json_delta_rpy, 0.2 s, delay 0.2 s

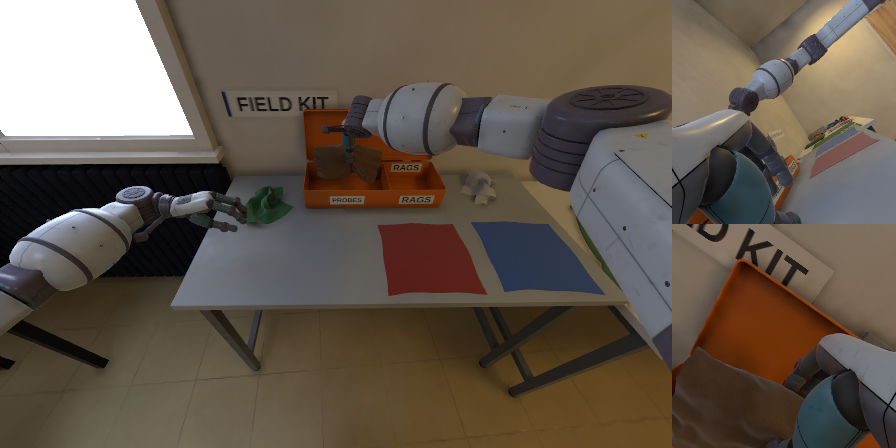R 1008 -46 1006, 23 0 -97, 97 1 23, 41, tips 21 29 153, 30 90 155, 6 91 155. L 713 302 935, 10 -69 -72, -10 71 -70, 30, tips 21 -33 153, 30 -83 154, 6 -83 154. Base. Head 0 45. Camera 196 0 1447, 71 0 -71, 0 -100 0

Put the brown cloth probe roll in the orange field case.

{"right": {"position": {"x": 11.5, "y": 0.2, "z": -10.9}, "grip": 0.22}}
